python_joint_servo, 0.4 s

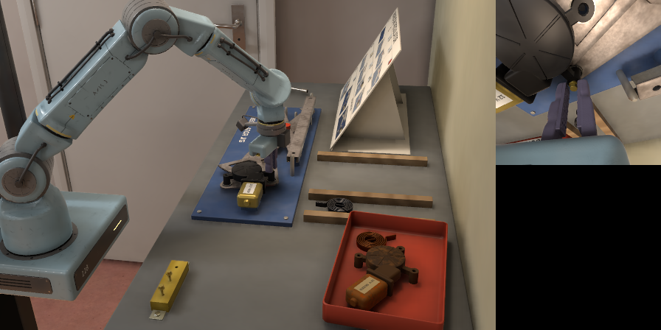R joints -22 42 13 92 -26 55 42, 540 286 55, 0 0 -100, 29 96 0, 12. Torso joints 571. Base. Camera 769 -1006 727, -19 87 -46, 98 20 -4
arm.servo_j([-0.390, 0.726, 0.227, 1.608, -0.461, 0.964, 0.741])
arm.gripper.move(0.012)
torso.move(0.571)
base.move(0.000, 0.000, 0.000)

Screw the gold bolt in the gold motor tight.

arm.servo_j([-0.255, 0.748, 0.440, 1.628, -0.656, 0.994, -0.055])
